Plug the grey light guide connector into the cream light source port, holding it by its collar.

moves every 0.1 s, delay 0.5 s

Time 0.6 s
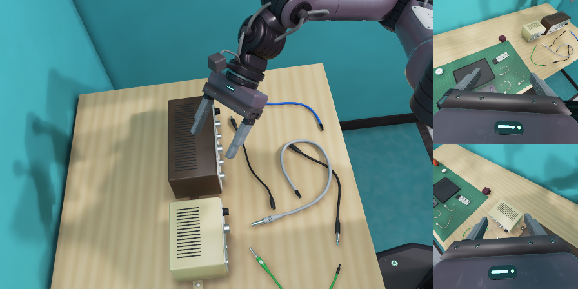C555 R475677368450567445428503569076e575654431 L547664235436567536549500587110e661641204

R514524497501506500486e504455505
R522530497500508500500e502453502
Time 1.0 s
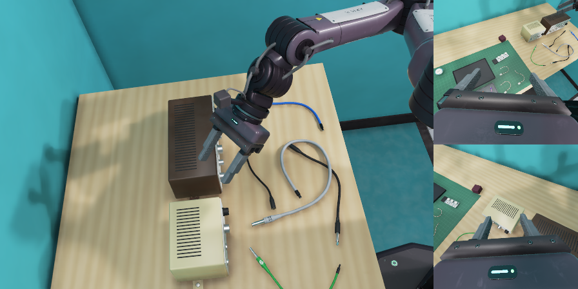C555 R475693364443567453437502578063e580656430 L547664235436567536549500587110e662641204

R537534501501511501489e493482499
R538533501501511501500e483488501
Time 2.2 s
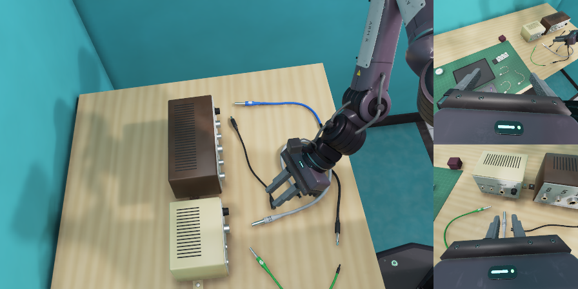C555 R505726364432569475465499594026e556620430 L547663235435567536549500587110e661641204

R507513499500504500500e464530477
R502509499e482520486
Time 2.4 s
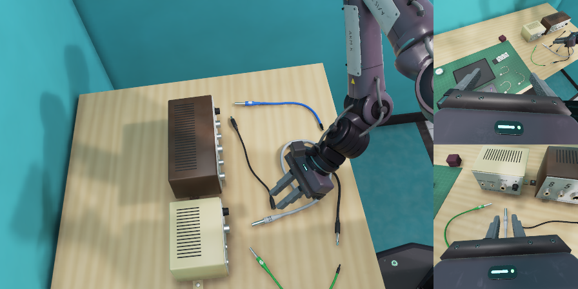C555 R506728364433570475466500594026e548620428 L546664235436567536549500587110e661641204

R501504500
R501501500500501500500
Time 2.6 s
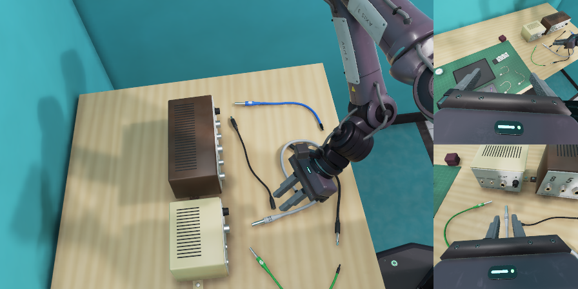C555 R509731364432569478469500595026e534626423 L547663235436567536549500587110e661641204

R501499500
hold
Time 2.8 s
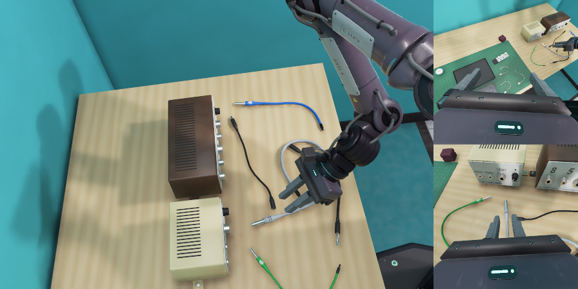C555 R511734364431570479471500596026e525633417 L547664235436567536549500587110e662641204

L501500500
hold
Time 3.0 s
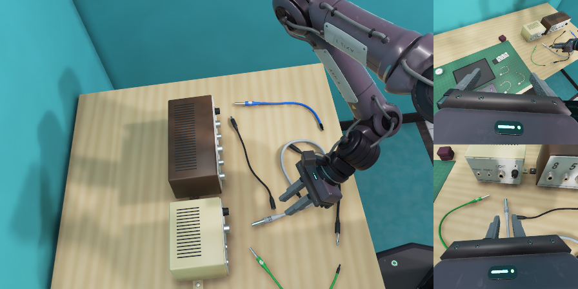C555 R511735364431570480472500596026e523635416 L546664235436567536549500587110e661641204

hold
hold
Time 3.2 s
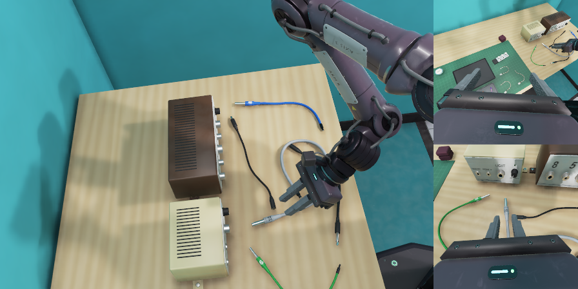C555 R511735364431570480473500596026e523635416 L547663235436567536549500587110e662641204

R502499500
hold
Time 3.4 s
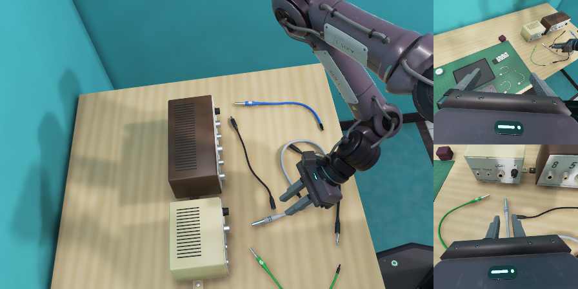C555 R511735364431570480473500596026e523635416 L547664235436567536549500587110e662641204

R502499501
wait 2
R500501499
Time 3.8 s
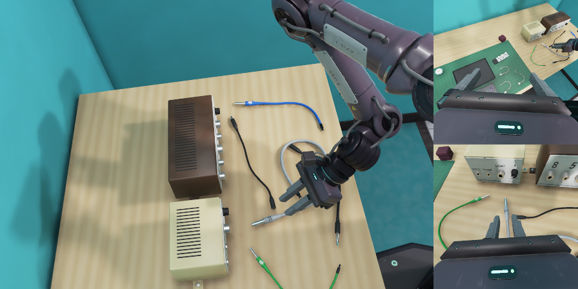C555 R511735364431570480473500596026e523635416 L547664235436567536549500587110e662641204

R492509497501499496500e508486505
R483517495502499492500e512474510
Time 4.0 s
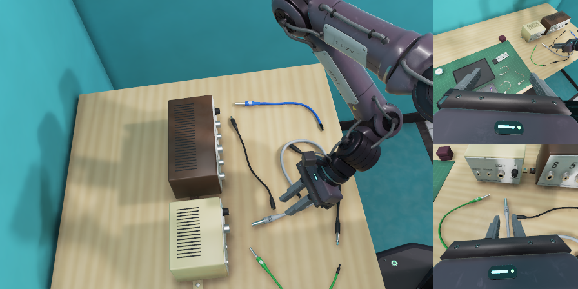C555 R511735363431570480473500596026e523635416 L547664235436567536549500587110e662641204

R481519497503499491500e510479506
R485518498503499493500e505491503
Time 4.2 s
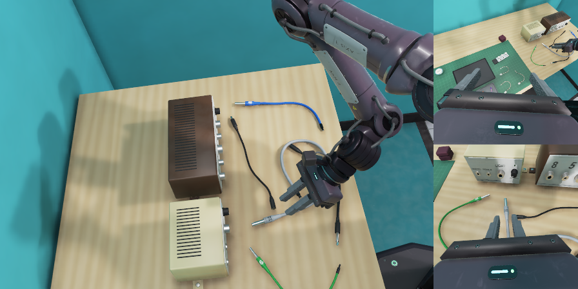C555 R511735364431570480473500596026e523635416 L547664235436567536549500587110e662641204

R490513499502500496500
R494507499
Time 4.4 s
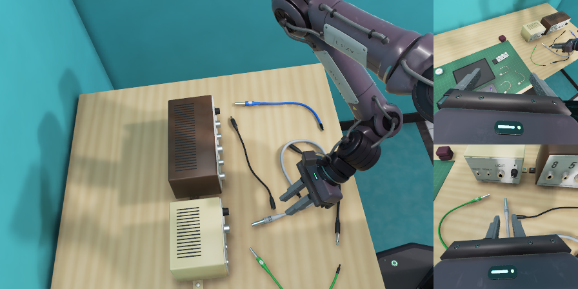C555 R511736363432571480472500596026e524633417 L547664235436567536549500587110e662641204

R499503499
hold
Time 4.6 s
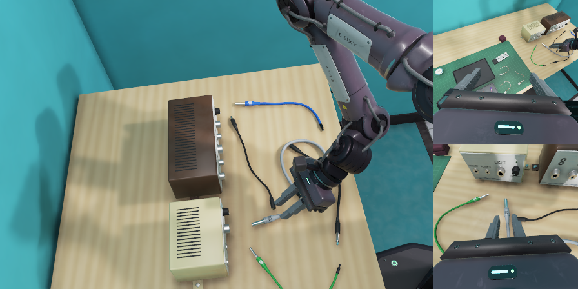C555 R507739362435574481472500596026e526630417 L547664235436567536549500587110e662641204

hold
R502499500500499500474
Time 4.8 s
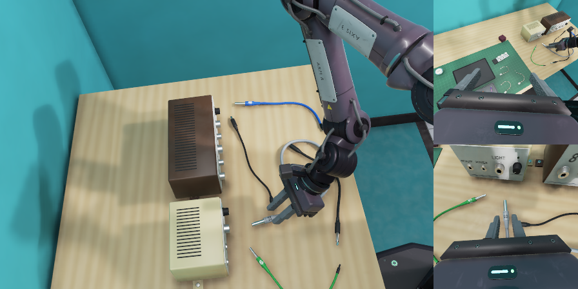C555 R503744362440578482471500596026e527628418 L547664235436567536549500587110e662641204

hold
hold
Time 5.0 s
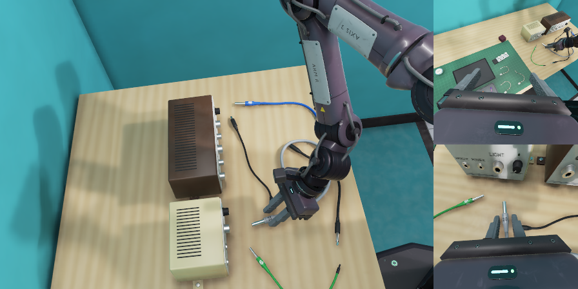C555 R501746361441579483472500596026e526629418 L547664235436567536549500587110e662641204

hold
hold
hold
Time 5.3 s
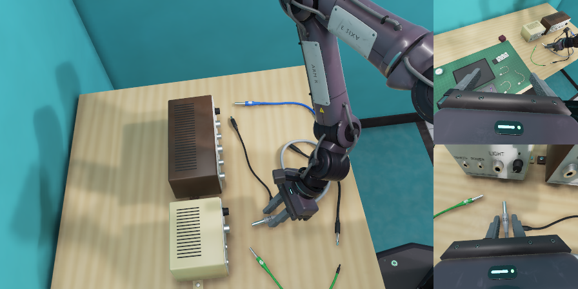C555 R501746361441579483472499596026e526629418 L547664235436567536549500587110e662641204

hold
hold
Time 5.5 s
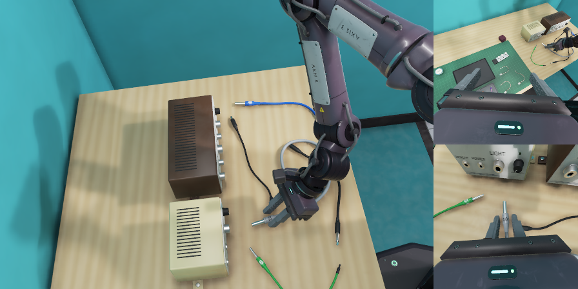C555 R501746361441579482471500596026e526629418 L547664235436567536549500587110e662641204

R500492499500502500500
R499484498500504500500
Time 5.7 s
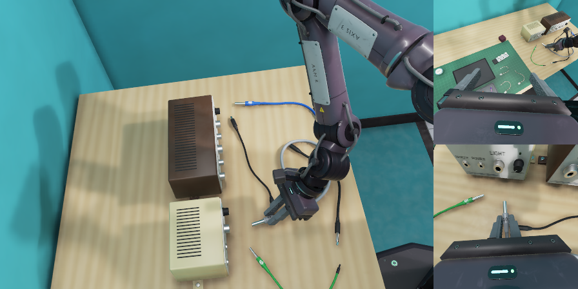C555 R501746361441579482471500596014e526629418 L547664235436567536549500587110e662641204

R495479492500508500500
R491479486500512500500
R488486485500511500500
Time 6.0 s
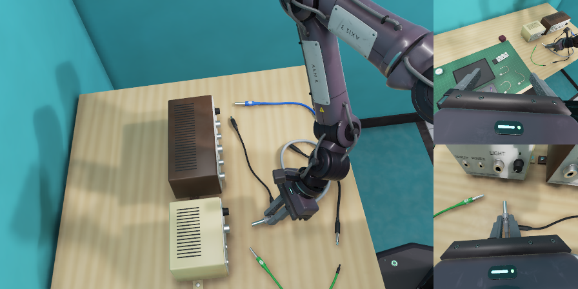C555 R501746361441579482471499596014e526629418 L547664235436567536549500587110e662641204

R487493487500509500500
R490497491500506500500
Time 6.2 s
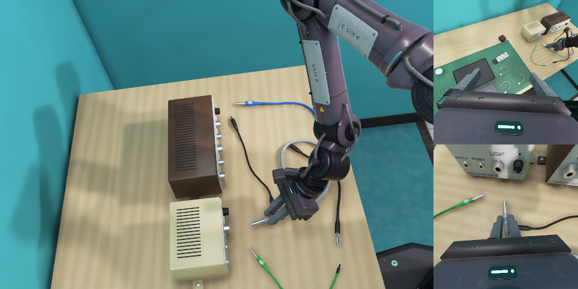C555 R501744361441579484473499596014e528627419 L547664235436567536549500587110e662641204

R493498496500504500500
R497499499
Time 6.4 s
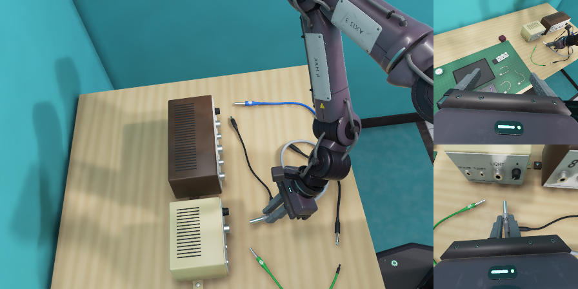C555 R500740360440579486478500597014e529626420 L547664235436567536549500587110e662641204

R500499500500501500500
hold
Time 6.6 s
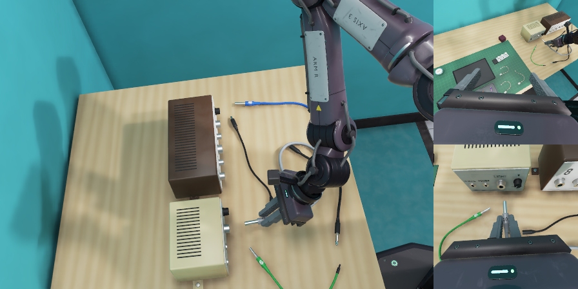C555 R497737356439579492486500599014e530626420 L547664235436567536549500587110e662641204

hold
hold
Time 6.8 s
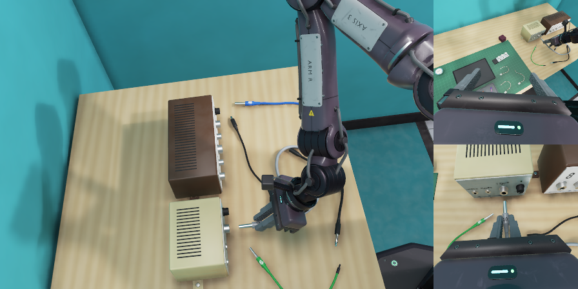C555 R494736354439579495492499600014e529628419 L546664235436567536549500587110e662641204

R501500501
R499500501
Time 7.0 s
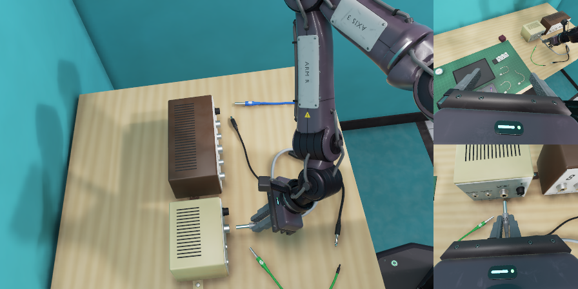C555 R493736354439579496493500600014e528628419 L547664235436567536549500587110e662641204

R497499500
R496499500
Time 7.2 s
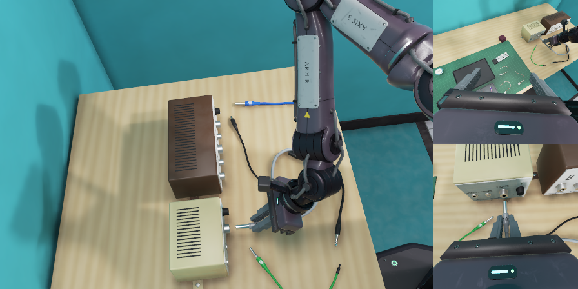C555 R493736354439579496494500600014e528629419 L547664235436567536549500587110e662641204

R496500500
R496500500
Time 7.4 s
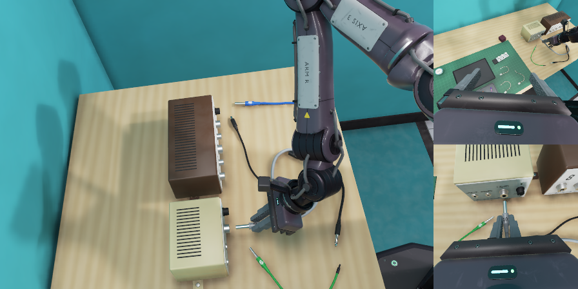C555 R493736353439579496494500600014e528629419 L547664235436567536549500587110e662641204

R496499500
R496499500
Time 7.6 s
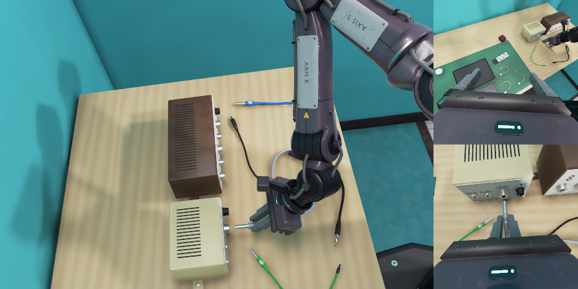C555 R492736354439579496493499600014e528629419 L547664235436567536549500587110e662641204

R496499500
R496499501
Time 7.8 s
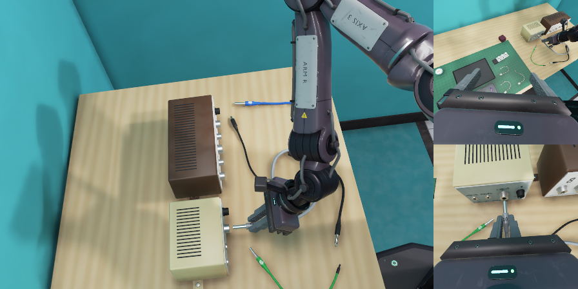C555 R491736354439579496494500600014e528629419 L547664235436567536549500587110e662641204

R496499501
R496499501
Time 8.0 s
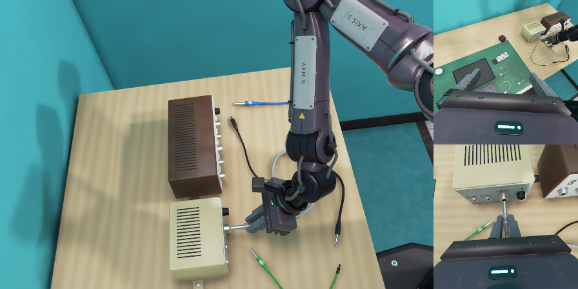C555 R489736353439579496493500600014e528629419 L547664235436567536549500587110e662641204

R496499500
R496499500
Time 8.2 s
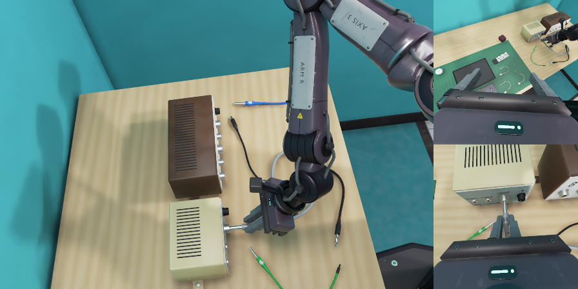C555 R489736353439579496493500600014e528629419 L547664235436567536549500587110e662641204

R495499500
R493500500
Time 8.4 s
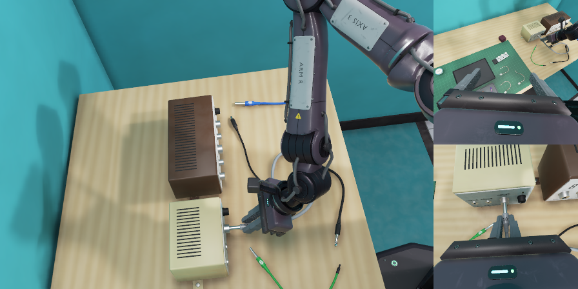C555 R487736353439579496493500600014e528629419 L547664235436567536549500587110e662641204

R493500500
R495499501
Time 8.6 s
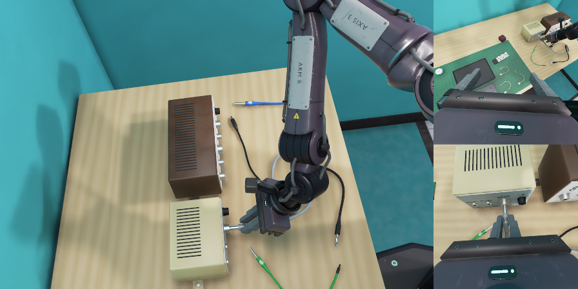C555 R486736353439579496493500600014e528629419 L547664235436567536549500587110e662641204

R493499500
R491499500
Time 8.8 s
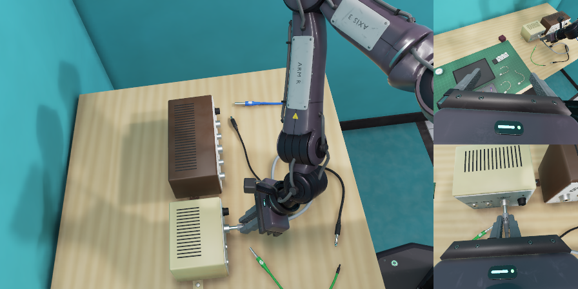C555 R486736353439579496493500600014e528630419 L547664235436567536549500587110e662641204

R490499500
R488499500
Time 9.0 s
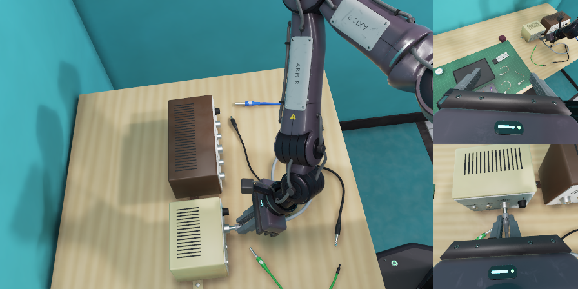C555 R485736353439579496493499600014e528630419 L547664235436567536549500587110e662641204

R491499500
hold
